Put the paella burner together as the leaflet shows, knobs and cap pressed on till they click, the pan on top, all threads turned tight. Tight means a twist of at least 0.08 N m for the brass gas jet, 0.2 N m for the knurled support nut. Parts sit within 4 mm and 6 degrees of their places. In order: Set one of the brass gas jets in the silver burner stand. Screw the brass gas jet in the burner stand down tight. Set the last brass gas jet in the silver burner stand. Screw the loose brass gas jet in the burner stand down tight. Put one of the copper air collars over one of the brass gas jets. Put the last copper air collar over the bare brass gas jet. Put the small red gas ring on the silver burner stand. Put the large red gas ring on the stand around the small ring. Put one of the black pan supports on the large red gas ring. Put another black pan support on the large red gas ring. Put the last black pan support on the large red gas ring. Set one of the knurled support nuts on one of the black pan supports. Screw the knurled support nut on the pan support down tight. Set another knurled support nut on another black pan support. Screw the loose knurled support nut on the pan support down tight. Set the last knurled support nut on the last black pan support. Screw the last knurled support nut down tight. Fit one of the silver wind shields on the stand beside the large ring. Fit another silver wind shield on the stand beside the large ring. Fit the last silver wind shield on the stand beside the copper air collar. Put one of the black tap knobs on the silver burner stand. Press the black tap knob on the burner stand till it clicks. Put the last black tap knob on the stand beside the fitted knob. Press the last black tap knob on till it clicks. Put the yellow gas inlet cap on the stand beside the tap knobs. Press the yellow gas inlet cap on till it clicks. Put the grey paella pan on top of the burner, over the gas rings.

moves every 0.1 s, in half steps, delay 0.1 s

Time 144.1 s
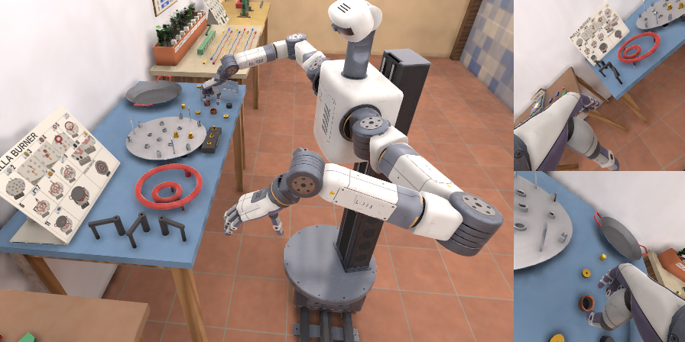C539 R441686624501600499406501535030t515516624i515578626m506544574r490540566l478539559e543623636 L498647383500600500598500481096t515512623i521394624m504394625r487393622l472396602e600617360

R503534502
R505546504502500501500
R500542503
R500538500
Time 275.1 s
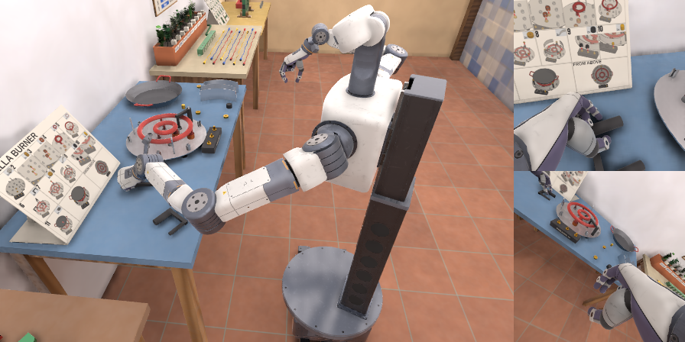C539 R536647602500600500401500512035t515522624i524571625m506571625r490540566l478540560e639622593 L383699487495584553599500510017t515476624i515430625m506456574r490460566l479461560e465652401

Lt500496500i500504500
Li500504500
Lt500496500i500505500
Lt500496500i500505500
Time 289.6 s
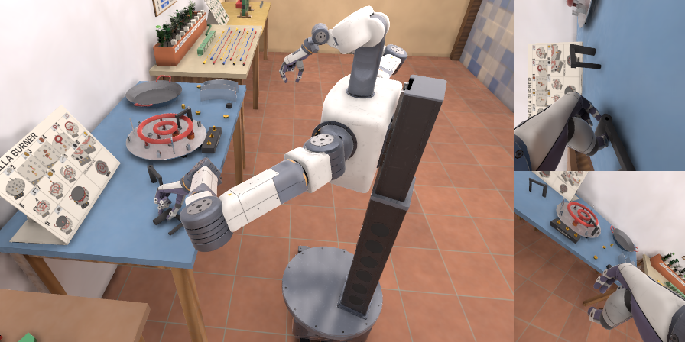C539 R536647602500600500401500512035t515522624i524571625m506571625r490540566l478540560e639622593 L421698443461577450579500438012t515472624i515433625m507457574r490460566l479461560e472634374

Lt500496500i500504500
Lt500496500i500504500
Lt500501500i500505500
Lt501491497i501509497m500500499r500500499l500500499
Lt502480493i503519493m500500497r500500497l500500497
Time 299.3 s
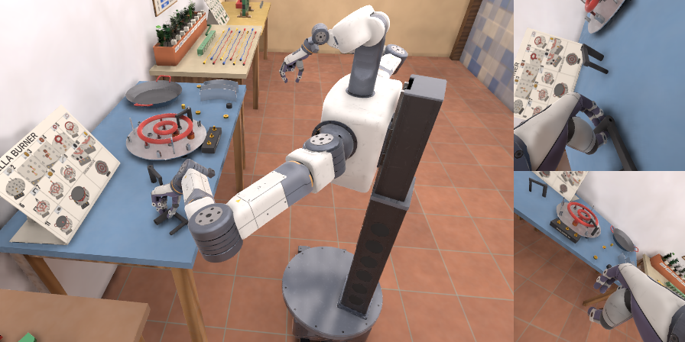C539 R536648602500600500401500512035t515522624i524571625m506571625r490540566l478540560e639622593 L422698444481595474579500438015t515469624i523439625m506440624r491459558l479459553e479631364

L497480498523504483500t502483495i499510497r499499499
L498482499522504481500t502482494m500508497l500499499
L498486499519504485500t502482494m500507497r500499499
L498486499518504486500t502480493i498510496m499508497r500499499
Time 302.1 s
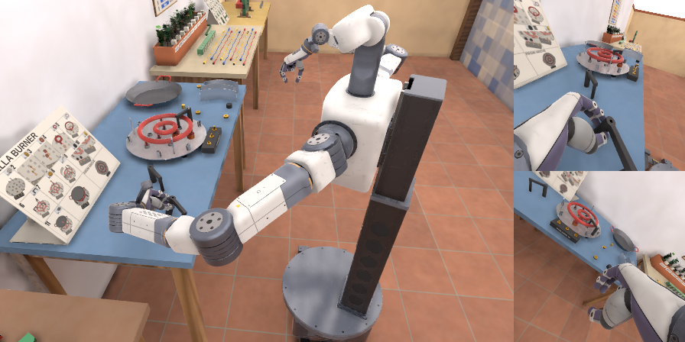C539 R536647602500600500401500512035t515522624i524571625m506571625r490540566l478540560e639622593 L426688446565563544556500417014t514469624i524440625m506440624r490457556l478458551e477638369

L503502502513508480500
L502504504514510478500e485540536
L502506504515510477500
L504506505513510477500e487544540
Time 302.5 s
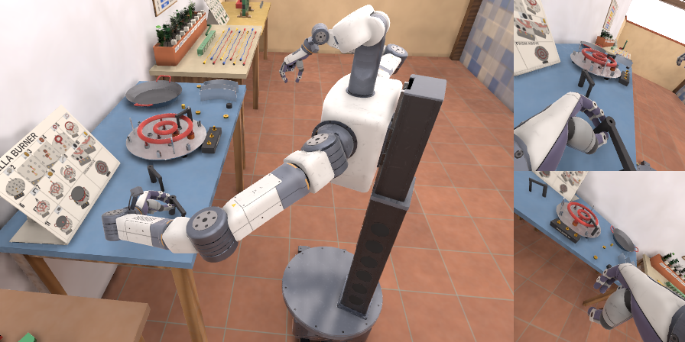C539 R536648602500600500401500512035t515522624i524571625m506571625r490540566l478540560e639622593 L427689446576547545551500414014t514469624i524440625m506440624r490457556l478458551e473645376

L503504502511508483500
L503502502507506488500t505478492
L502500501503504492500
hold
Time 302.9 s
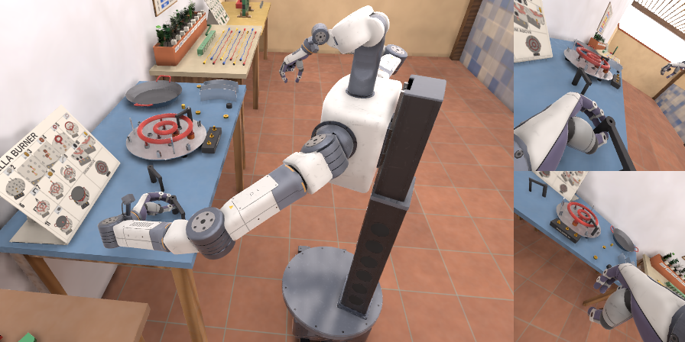C539 R536647602500600500401500512035t515522624i524571625m506571625r490540566l478540560e639622593 L427689447582538543547500412014t514469624i524440625m506440624r490457556l478458551e472649381

hold
hold
L500500500e504510501
L500504500e505514504
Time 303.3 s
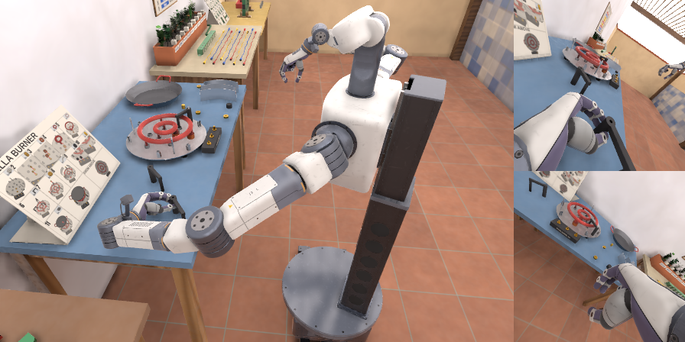C539 R536647602500600500401500512035t515522624i524571625m506571625r490540566l478540560e639622593 L427689447582537543546500411014t514469624i524440625m506440624r490457556l478458551e472650382

L500508500e504514505
L500508500e501508506
L500506500e502508504
hold
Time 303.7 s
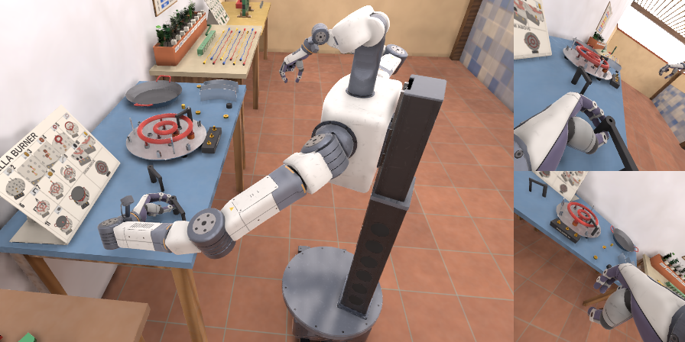C539 R536647602500600500401500512035t515522624i524571625m506571625r490540566l478540560e639622593 L427690447582537543546499411014t515469624i524439626m506440624r490457556l478458551e472652383

L501502498
hold
hold
Lt502485495i498508497m500506498
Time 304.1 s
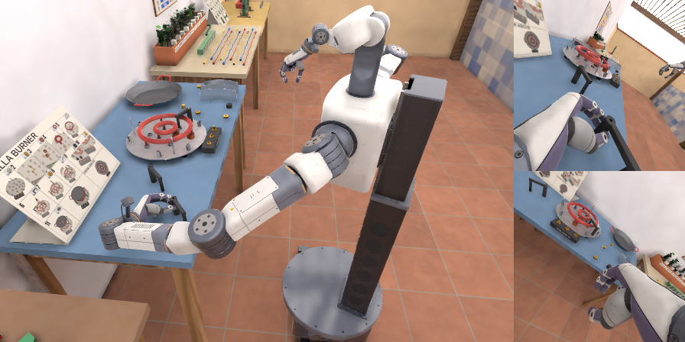C539 R536647602500600500401500512035t515522624i524571625m506571625r490540566l478540560e639622593 L427691447582537543546499411014t516469624i524439626m506440624r490457556l478458551e472653382

Lt500496499i500502499m500501499
Lt500501500i500498500m500498500
Lt500503500i500496500m500496500
Lt500506500i500492500m500493501r500501501l500500501
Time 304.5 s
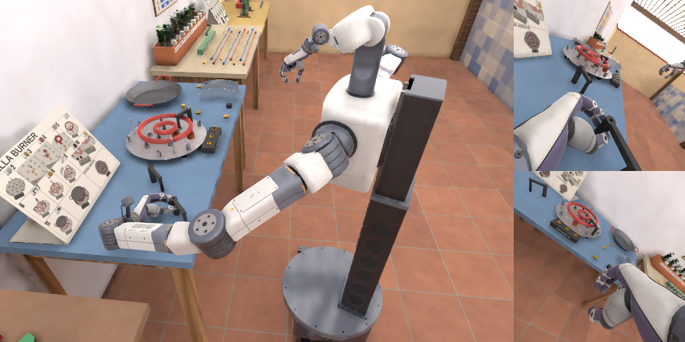C539 R536647602500600500401500512035t515522624i524571625m506571625r490540566l478540560e639622593 L427691447582537543547499411019t516471624i524437626m506438624r490457556l478458551e472653382

Lt500510500i500489500m500489501r500502504l500502504
Lt500507500i500492500m500492501r500501503l501502505
Lt499503500i500497500r500502506l501502506
Lr500501504
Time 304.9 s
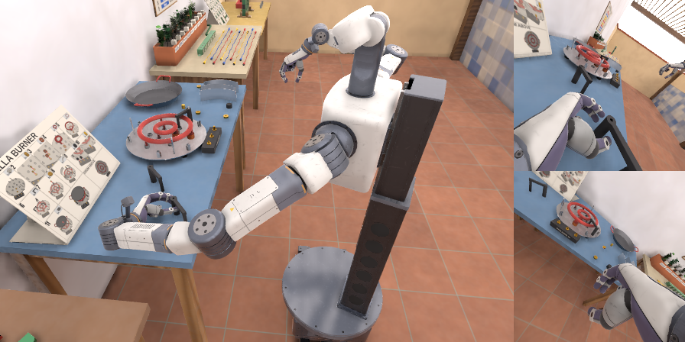C539 R536647602500600500401500512035t515522624i524571625m506571625r490540566l478540560e639622593 L427691447582537543546499411036t515479624i524427626m506429625r490459560l478460556e472653383

Lm500499500r500500504l501501503
Lr500500502l500500502
Lr500500502
Lr500500502l500500501
Lr500500502
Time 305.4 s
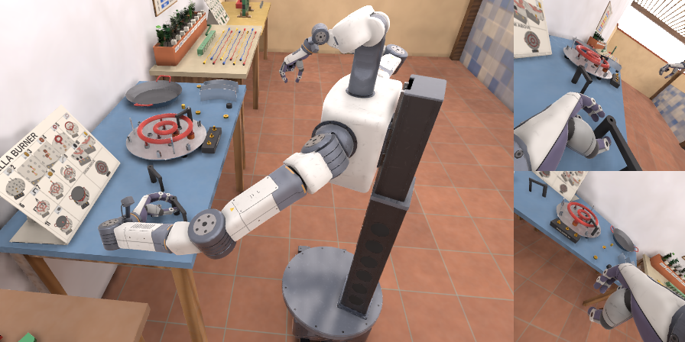C539 R536647602500600500401500512035t515522624i524571625m506571625r490540566l478540560e639622593 L427691447582537543546499411036t515479624i524428626m506428625r490459566l479461560e472653383

hold
Lr500501501
L497498498
L486492492
L476484489500500503500e490502520
L474474488497500508500
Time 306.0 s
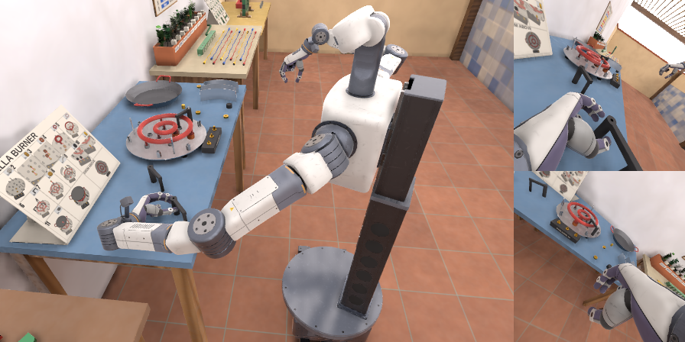C539 R536647602500600500401500512035t515522624i524571625m506571625r490540566l478540560e639622593 L425690446582537543547500412036t515479624i524428626m506428625r490460566l479461560e471652385

L482464491492500514500
L490452493488500519500
L498452496489500522500
L498460499491500518500
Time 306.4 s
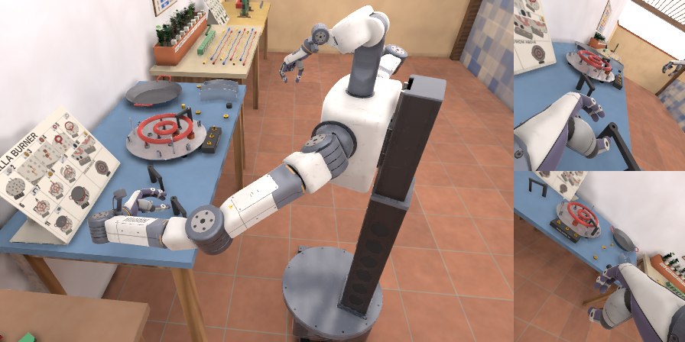C539 R536647602500600500401500512035t515522624i524571625m506571625r490540566l478540560e639622593 L422682444578548541547499411036t515479624i524428626m506428625r490460566l479461560e472647380

L498474499494500511500
hold
hold
L499500502500500500500
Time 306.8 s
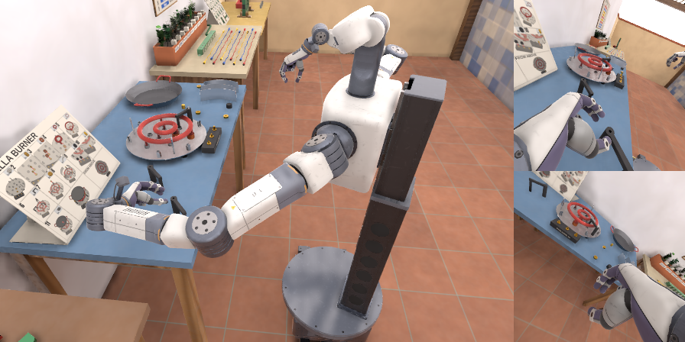C539 R536647602500600500401500512035t515522624i524571625m506571625r490540566l478540560e639622593 L422678444574555539547500412036t515479624i524428626m506428625r490460566l479461560e472645378

hold
hold
L498490506498506506500
L495476516494512511500
L491472526491520518500
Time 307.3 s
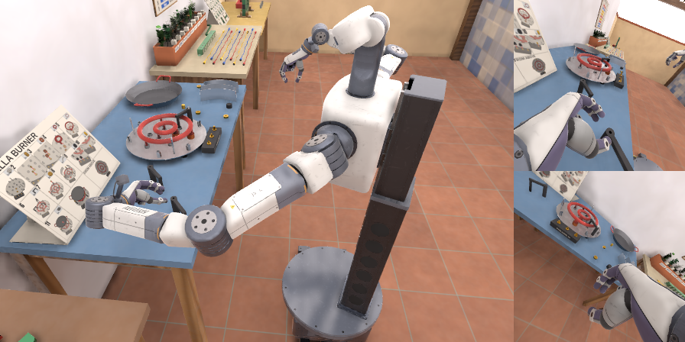C539 R536647602500600500401500512035t515522624i524571625m506571625r490540566l478540560e639622593 L421676445573558535543500410036t515479624i524428626m506428625r490460566l479461560e471644380

L489482532490524523500
L486492535491528526500
L487496533491528526500
L487496533492528527500
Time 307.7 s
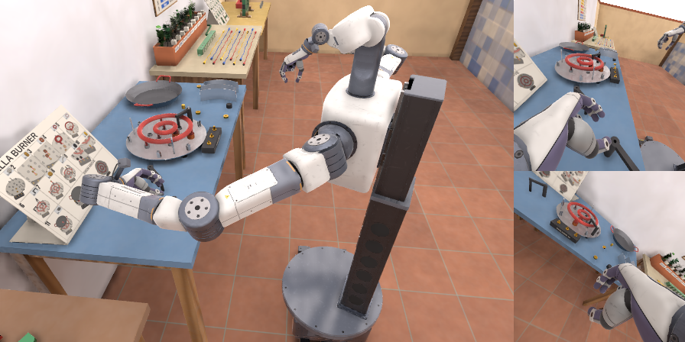C539 R536647602500600500401500512035t515522624i524571625m506571625r490540566l478540560e639622593 L418674452566574516524500403036t515479624i524428626m506428625r490460566l479461560e465641389

L487496533494528528500
L487496533495528526500
L487496533497528528500
L490498533499528527500
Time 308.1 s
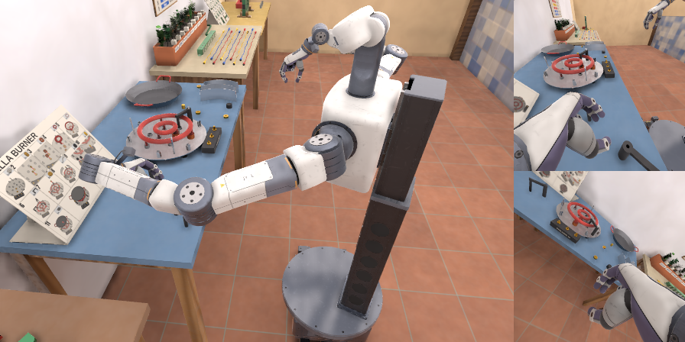C539 R536647602500600500401500512035t515522624i524571625m506571625r490540566l478540560e639622593 L415674457554584503506500400036t515479624i524428626m506428625r490460566l479461560e462638398

L490498533499528527500e489480532
L489498532501528528500
L489496532501528528500
L490498533504528528500
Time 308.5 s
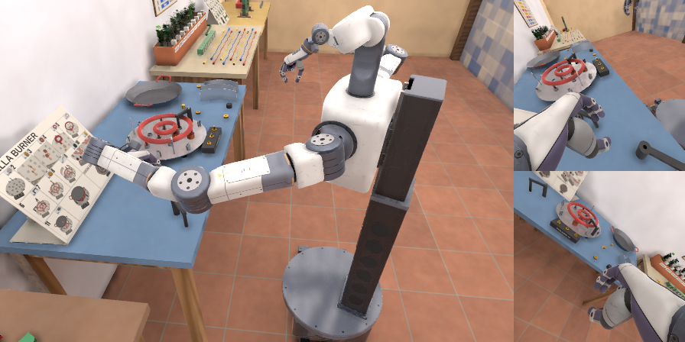C539 R536647602500600500401500512035t515522624i524571625m506571625r490540566l478540560e639622593 L412673464534594494484500401036t515479624i524428626m506428625r490460566l479461560e459635405

L490498530505528526500
L490498530508528526500
L488498529508528526500
L490498530509528527500
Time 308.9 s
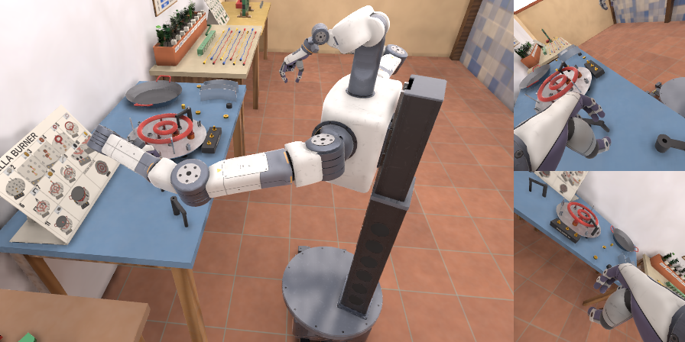C539 R536647602500600500401500512035t515522624i524571625m506571625r490540566l478540560e639622593 L409673470515599494464500407036t515479624i524428626m506428625r490460566l479461560e459634409

L491498528511526526500
L489498527512526524500
L489500527512528524500
L488500529515528524500
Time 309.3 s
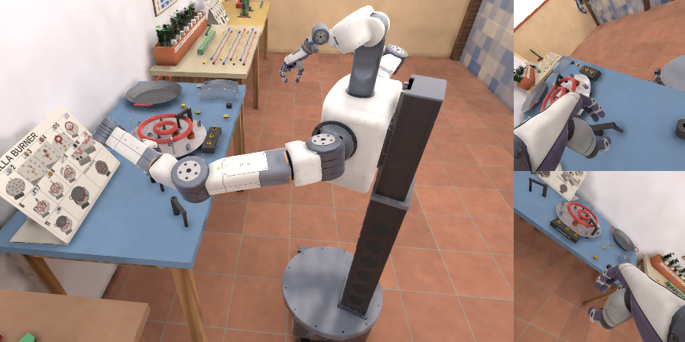C539 R536647602500600500401500512035t515522624i524571625m506571625r490540566l478540560e639622593 L407673476499600501449500414036t515479624i524428626m506428625r490460566l479461560e458633412

L489500527515528524500
L488500526516528522500
L488500526517528521500
L489500524517526518500
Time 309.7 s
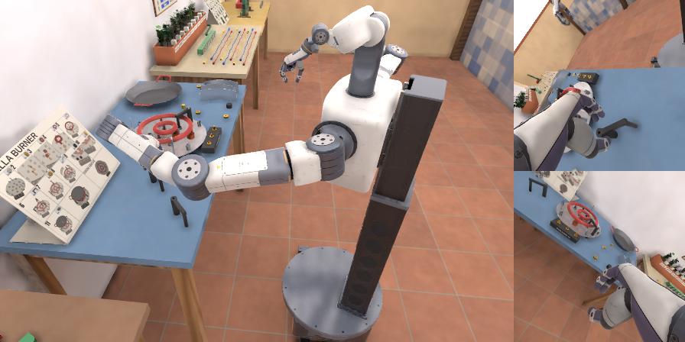C539 R536647602500600500401500512035t515522624i524571625m506571625r490540566l478540560e639622593 L404673482484597516431500427036t515479624i524428626m506428625r490460566l479461560e458634415

L490500520515522517500
L495500514512514511500
L498500506
hold
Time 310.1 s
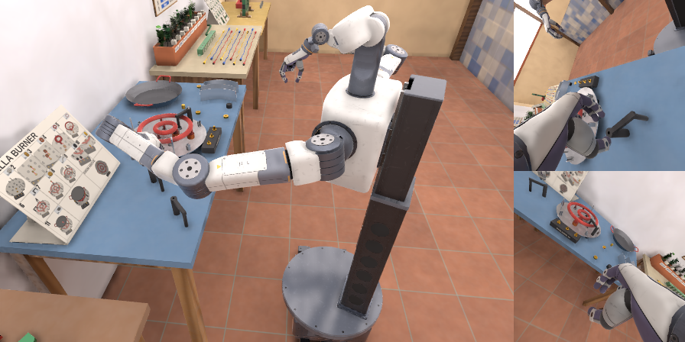C539 R536647602500600500401500512035t515522624i524571625m506571625r490540566l478540560e639622593 L403673485479595524425500433036t515479624i524428626m506428625r490460566l479461560e458635416

hold
L502518501498502499500t500498500i500503500m500502500e499500504
L503534500497504500500t500497500i500502500m500501500e499506504
L503546500t501489498i499506499m500505499r500499498l500500498e500514503
L501546498500502500500t500496500i500503500m500502500r500500499l501500500
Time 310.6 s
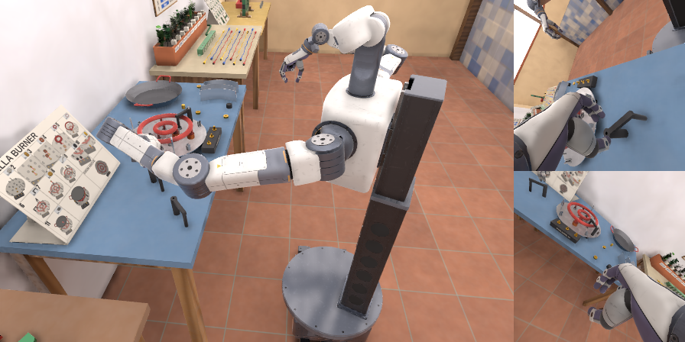C539 R536647602500600500401500512035t515522624i524571625m506571625r490540566l478540560e639622593 L403678485480595523424499435030t515475624i524431625m506430625r490460566l479461559e458636417

L500538500t501489498i499507499m500506499r500500498l500500498
L500526500t500504501i500498500m500500501r500500501l500500501
L500514500
hold
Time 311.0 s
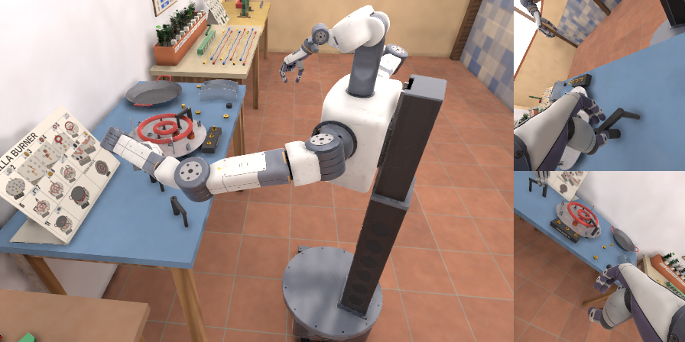C539 R536648602500600500401500512035t515522624i524571625m506571625r490540566l478540560e639622593 L403685485480595523424500435025t515473624i523432625m506432625r490460566l478461559e459639417

Lm500499500
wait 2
Lt500495500i500504500m500505500
hold
Li500504500m500505500
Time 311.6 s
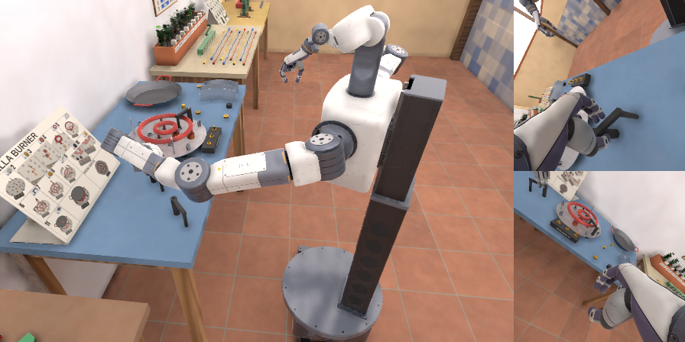C539 R536647602500600500401500512035t515522624i524571625m506571625r490540566l478540560e639622593 L403684485480595523424500435023t515472624i523434625m506435625r490460566l478461559e459639417

Lt500496500i500504500m500505500
Li500504500m500505500
Lt500496500i500504500m500505500
Lt500496500i500504500m500505500
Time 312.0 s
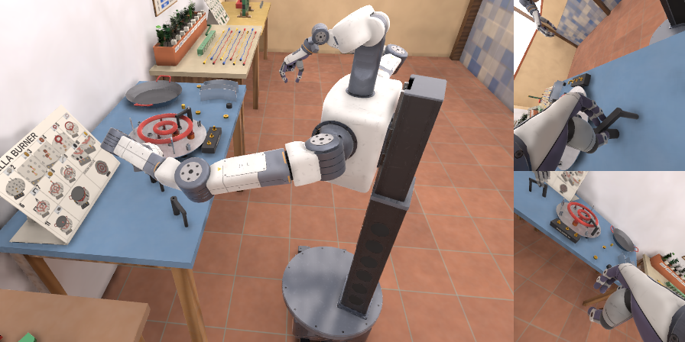C539 R536647602500600500401500512035t515522624i524571625m506571625r490540566l478540560e639622593 L403684485480595523424500435013t516468624i523438625m506441626r490460566l478461559e459639417

Lt499496500i500504500m500505500
Lt499501500i500504500m500500499
Li500504500m500500499
hold
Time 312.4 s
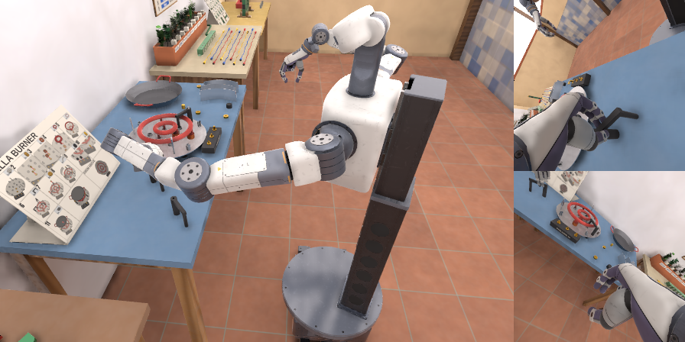C539 R536647602500600500401500512035t515522624i524571625m506571625r490540566l478540560e639622593 L403684485480595523424500435011t515468625i524442626m506442625r490460566l478461559e459639417

Lt501489497i499503499m500506498r500500499l501500499
Lt502479493i499506497m499510496r500500497l501500497
Lt503473490i498510496m499512495
Lt503475491i498510496r500500497l501500497
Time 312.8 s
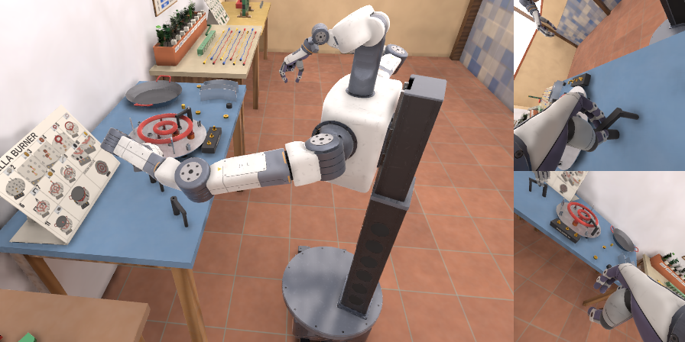C539 R536647602500600500401500512035t515522624i524571625m506571625r490540566l478540560e639622593 L403684485480595523424500435007t515465624i524443625m506443625r490460564l479461557e459639417

Lt503477491r500500497l500500498
Lm499513494l500500498
Lt502477491r500500497l500500498
hold
